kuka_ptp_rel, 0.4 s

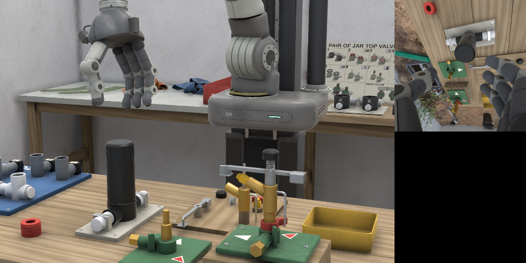R joints 23 13 3 103 -5 65 153, 585 -137 272, 21 13 -97, -94 31 -16, 85, tips 0 -56 176, 30 53 178, 0 53 178, -30 53 178. Torso joints 776. Camera 1680 459 456, -91 -35 -21, -36 93 -1

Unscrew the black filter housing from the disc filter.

PTP_REL {A1 -10.00, A2 4.01, A3 -8.08, A4 -4.21, A5 -5.79, A6 4.89, A7 16.70}
GRIP(85.7)
